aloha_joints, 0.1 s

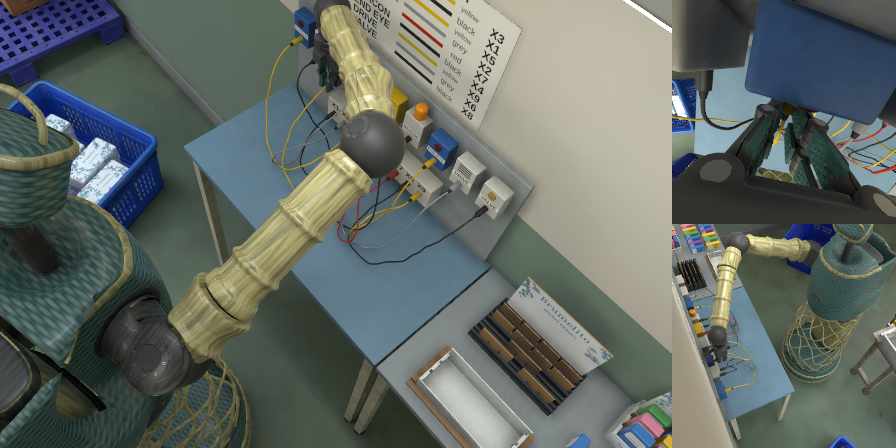R joints 119 15 55 76 -58 -73 62, 876 -10 1121, 4 -1 -100, -25 -97 0, 13. Torso joints 689. Base. Camera -40 -596 2272, 43 24 -87, 58 -81 6
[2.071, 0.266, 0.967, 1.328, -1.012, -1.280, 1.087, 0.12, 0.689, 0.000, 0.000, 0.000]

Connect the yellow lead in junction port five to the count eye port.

[2.071, 0.266, 0.967, 1.327, -1.011, -1.281, 1.085, 0.24, 0.689, 0.000, 0.000, 0.000]
